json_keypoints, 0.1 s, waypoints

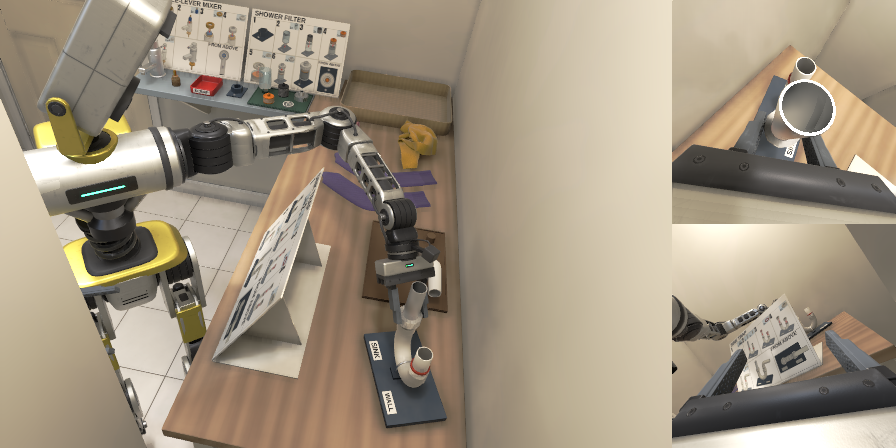R 215 -59 136, 46 85 26, 85 -34 -41, 110. L 487 478 164, 62 -12 -77, -19 -98 0, 50. Base. Camera 878 -15 923, -61 43 -67, 50 86 10
{"right": {"points": [160.0, -160.6, 104.7, 160.4, -37.0, 162.6, 270.5, -80.6, 109.1]}, "left": {"points": [412.1, 492.3, 256.3, 480.2, 443.4, 163.6, 493.7, 511.7, 163.7]}, "base": [0.0, 0.0, 0.000]}

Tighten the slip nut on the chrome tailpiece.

{"right": {"points": [160.9, -161.9, 105.1, 160.8, -38.1, 162.6, 271.1, -81.4, 109.1]}, "left": {"points": [426.2, 520.0, 256.0, 470.3, 451.8, 162.7, 505.0, 500.4, 162.8]}, "base": [-0.1, 0.0, 0.000]}
